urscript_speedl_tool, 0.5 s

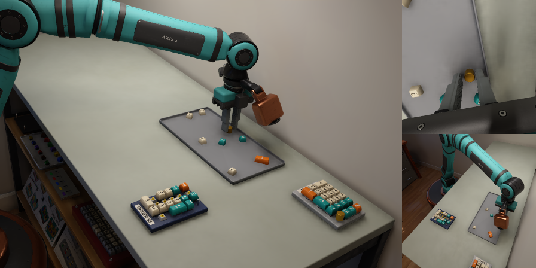R 135 633 1132, 0 100 0, 83 0 56, 23. Camera 658, 4 51 86, 100 -8 0

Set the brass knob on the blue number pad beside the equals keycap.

speedl(in_tool([0.001, 0.000, 0.001, -0.01, 0.00, 0.00]), a=5)
rq_move(255)
